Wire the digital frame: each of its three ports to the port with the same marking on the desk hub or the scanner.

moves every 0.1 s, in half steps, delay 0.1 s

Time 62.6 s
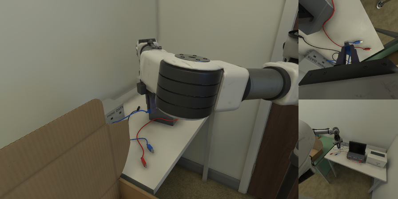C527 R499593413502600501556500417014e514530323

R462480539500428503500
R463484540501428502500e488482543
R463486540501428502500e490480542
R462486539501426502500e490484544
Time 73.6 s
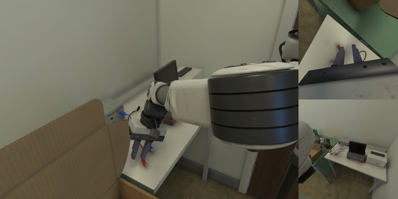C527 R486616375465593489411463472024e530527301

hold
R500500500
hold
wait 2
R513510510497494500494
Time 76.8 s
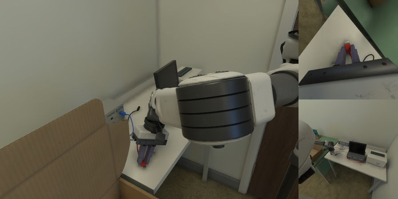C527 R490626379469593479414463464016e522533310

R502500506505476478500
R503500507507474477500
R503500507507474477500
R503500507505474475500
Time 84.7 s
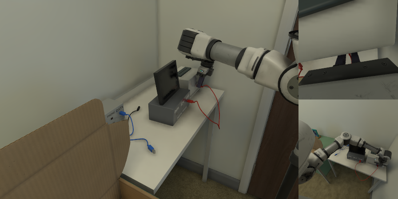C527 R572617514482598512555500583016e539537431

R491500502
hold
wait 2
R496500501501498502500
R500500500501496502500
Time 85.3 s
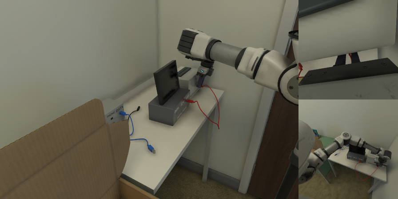C527 R572617514482598512555500583016e539537431

R502500499
R502500499
hold
R502500499498498501500
hold
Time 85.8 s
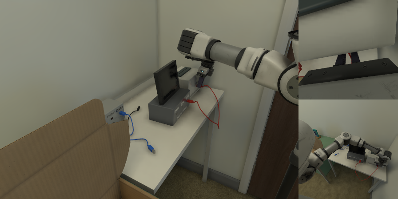C527 R572617515481597513554500584016e539537431

hold
R502500499500500500513
hold
hold
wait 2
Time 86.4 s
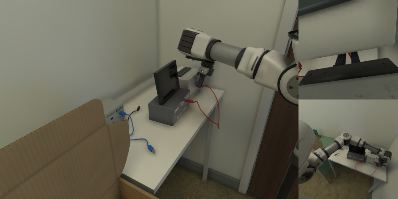C527 R572617515480597512554500584017e540537431

hold
R502496499
R504480499
R507464497
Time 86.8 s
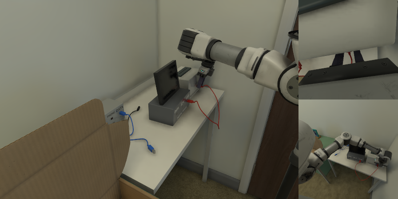C527 R572617514480597512554500584029e540537431

R509460492e499474496
R511464491e502470496
R512470493e502476496
R511478494e500488497
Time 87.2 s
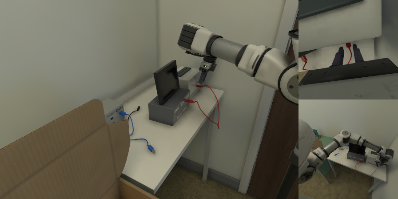C527 R574609513480597512554500584029e540532430

R506484498
R503490497
hold
R502498499
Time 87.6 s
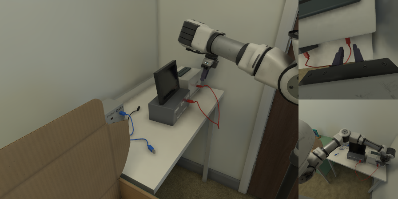C527 R576605512480597512554500584029e540530430

hold
hold
hold
R486500457501532494500
R474500413498564488497e411490410
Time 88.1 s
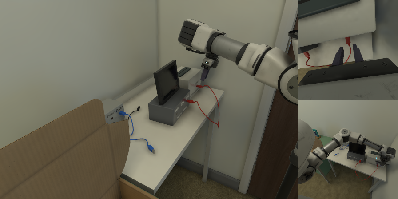C527 R576605512480597512554500584029e540530430

R467496393499576486500e405492389
R472496392497578487500e415504386
R472498392497578487500e427514384
R470498390497578487497e436520379
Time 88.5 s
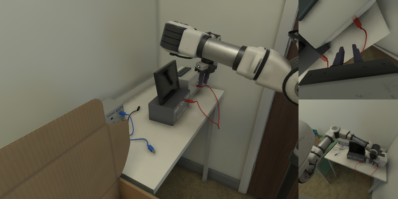C527 R569604491496598518588495546026e520529408

R468498390499578486500e447522378
R466498391497578487500e458526382
R462500392494580489500e470530393
R453502394491582492500e480524405
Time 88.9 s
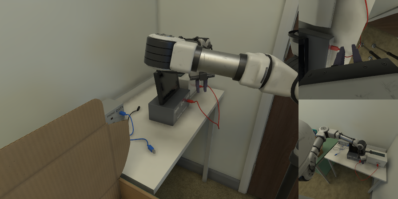C527 R562604468514598514599487490023e508534383

R446504395489582493500e489520419
R440506397488582494500e494516433
R435508398486584496500e498508440
R432508400486584496500e500500443
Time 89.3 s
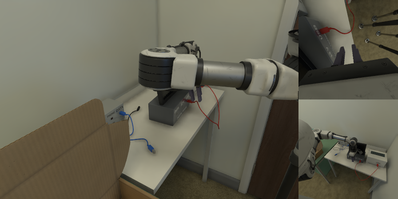C527 R550605446521598496575481437023e505538364

R431506402487584497500e503496446
R428506401487584497500e506490447
R425510404487584497500e507490445
R421514409487582500500e509490444
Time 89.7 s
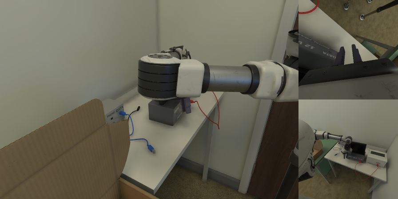C527 R535607425513596476524473407023e506538352

R416518416491582505500e513484443
R414522423493580508500e518478439
R418522430493576508500
R423522439493570508500
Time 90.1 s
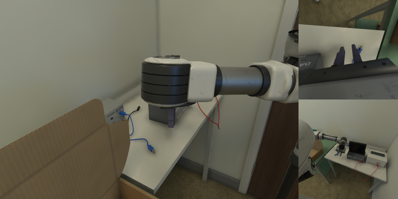C527 R516611407492594467467467412023e508535339

R433520452496560508500
R444516460497550505500
R458514467498538504500
R467512475498530504500
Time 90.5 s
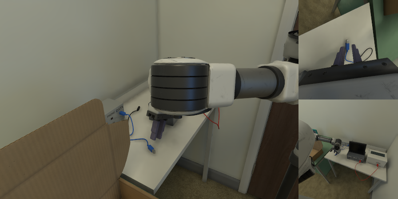C527 R501615395472592472434461436023e513532326

R476508483498522504500e512484480
R483504488498516501500e508488488
R488502492500510500500
R493502495500506500500
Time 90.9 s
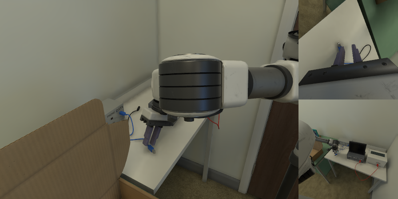C527 R495617391465591477424458450023e516530321

R497502497
hold
hold
hold
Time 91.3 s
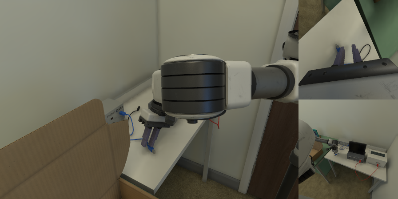C527 R494617390465591478423458452023e516530320

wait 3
R509512514497500500495
R517522527494498499500
R522526534493498498500
R520524531495498497500
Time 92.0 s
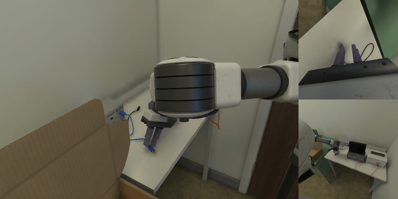C527 R497620394465590475423457452021e514532324

R514520520496498498500
R506516508
R500516503
R500514500
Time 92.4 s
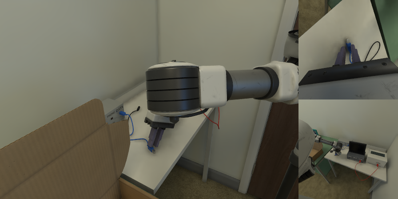C527 R499624398467590472423457453018e510536331

R500508500
hold
R500506500500500497500
hold
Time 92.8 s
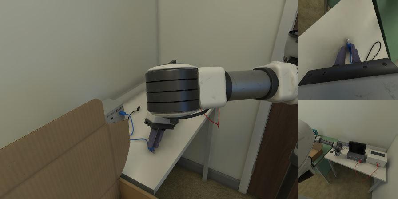C527 R499625398466590472423457453018e510537332

hold
R499504498
R496502498
R493502495
R491502495
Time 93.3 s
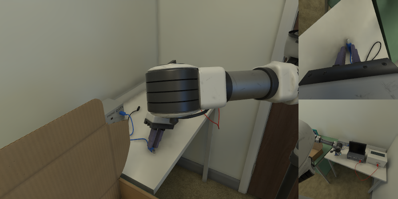C527 R499625398467590472423457453018e510537332

R492504493
R493504495
R493506495
R495506497
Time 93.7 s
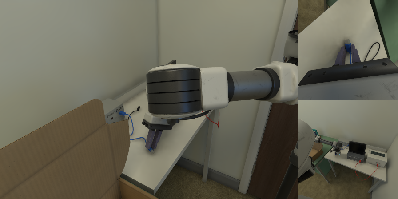C527 R497625397467590472423457453018e511536330

hold
R499502498
R499502498500500500497
R500502500500500500496
R500502500500500500509
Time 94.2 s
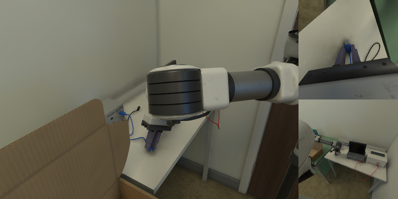C527 R497626396467590472423457453018e511537330

R500502500500500500497
R500502500500498497500
R500502500506494488500
R500502500512490480500
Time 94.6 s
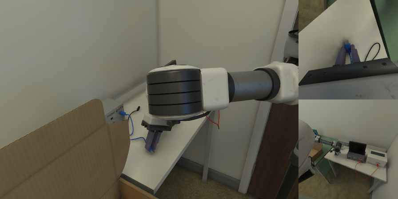C527 R497626396468591472423458452017e511537330

R500502500515488475500
R500500500516486472500
R500500500514486473500
R500500500514488473500e511518476
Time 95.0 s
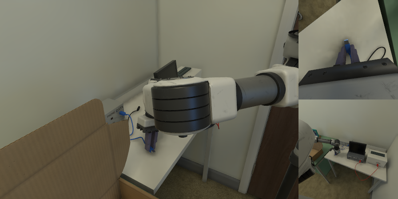C527 R497626396487597479422477442015e513540323

R501500502514488476497
R500502500512490480496
R500506500507494487509
R500510500
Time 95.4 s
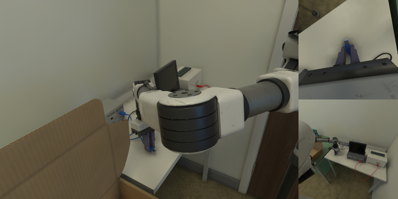C527 R497626396506599489425498434015e515544318

R501512502
R501516502
R500512500
hold
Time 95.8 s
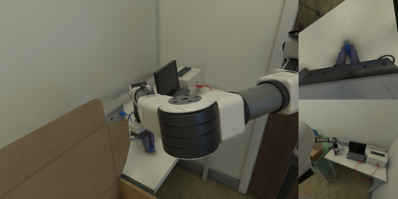C527 R497628396509599490425500434015e515546318

hold
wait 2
R503484500498494501490
R508462501498484501500e503474495
R519462505500460500500e505476493
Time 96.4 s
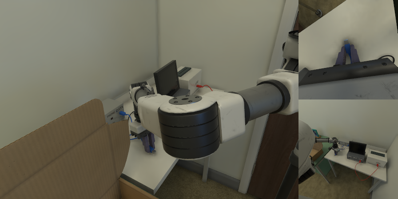C527 R497626396509599490426500432015e515546318

R528476509500438500500e507490489
R532486510500430500500e509502485
R532486510500428500500e508498488
R532486510499426498500e509494485
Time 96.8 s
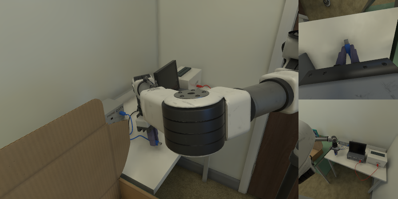C527 R502620398512599494459500409014e517543315

R532486510499426498500e510496484
R531488513500428500500e510498484
R528488513500428500500e510494487
R527488514500426500500e510490487
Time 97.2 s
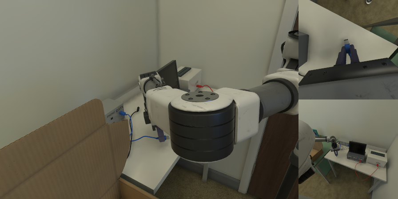C527 R509617400514599502513500401014e519542312

R525490515500426500500e508492491
R524490517500428500500e507490492
R522492518500428500500
R521492519500426500500
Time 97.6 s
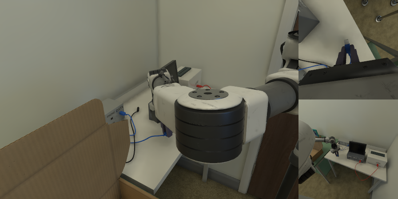C527 R515615403511599510563501422014e521540310

R519492521500426500500
R518494522500426500500e495488509
R516494523501428502500e493484513
R516494523501428502500
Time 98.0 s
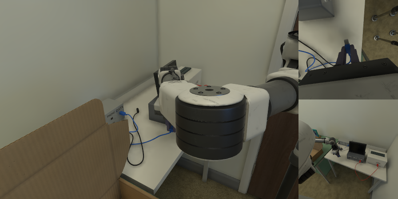C527 R519613408505599515595500467014e520538310

R516496523500426500500
R515496521500426500500
R516494523501426502500
R518494522501426502500e479494535
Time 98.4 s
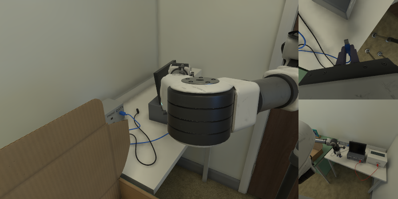C527 R523612413496599516598501522014e518537315

R516494520500428500500e478494543
R515496519500434500500e479498538
R513496516501444502500e483502537
R509496511501456502500e487500526
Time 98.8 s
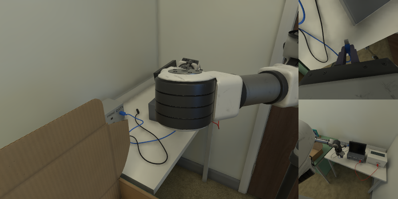C527 R527611417488599512573500568014e513536324

R506498508500468500500
R505498506500478500500
R504498505500486500500
R501500502
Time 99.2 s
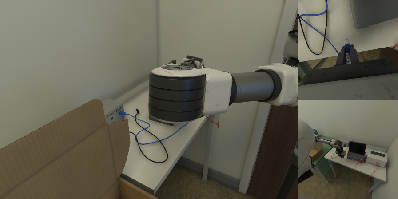C527 R528610419485598509553500585014e511536329

R500500500500498500500
hold
R500500500
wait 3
R512510524500498500500
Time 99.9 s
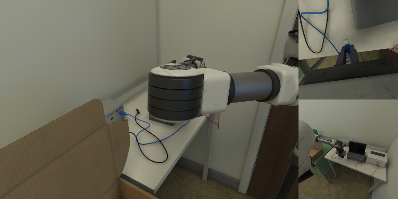C527 R528610420485598509551500586014e511536329

R526520548
R532526559500498500500e475518580
R531524557e480516578
R523520548502498499500e488514564
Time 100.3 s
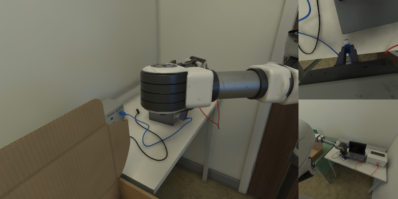C527 R534615430485598509549500587014e507539341

R511516540
R500508526
R494504512
R493500503
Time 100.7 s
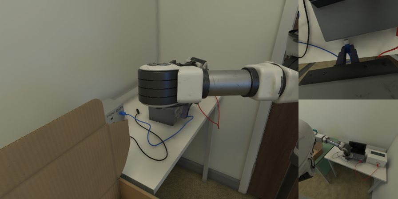C527 R536617437485598509549499587014e505542352

R496500501
hold
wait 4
R500502503499502498500
R497502505
